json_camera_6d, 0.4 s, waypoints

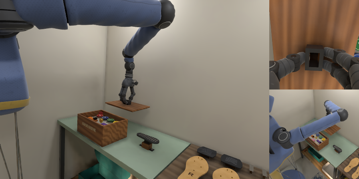R -55 86 1077, -7 99 11, -66 4 -75, 30, tips 0 -27 176, 15 26 177, -15 26 178. Base. Camera 421, 7 -99 -11
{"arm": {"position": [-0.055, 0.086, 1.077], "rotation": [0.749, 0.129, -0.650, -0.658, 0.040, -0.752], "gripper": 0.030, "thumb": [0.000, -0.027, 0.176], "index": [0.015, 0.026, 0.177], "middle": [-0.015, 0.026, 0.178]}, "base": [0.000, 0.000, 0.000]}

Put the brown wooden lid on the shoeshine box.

{"arm": {"position": [-0.088, 0.056, 1.039], "rotation": [0.749, 0.127, -0.650, -0.658, 0.036, -0.752], "gripper": 0.015, "thumb": [0.000, -0.004, 0.167], "index": [0.015, 0.008, 0.172], "middle": [-0.015, 0.007, 0.172]}, "base": [0.000, 0.000, 0.000]}
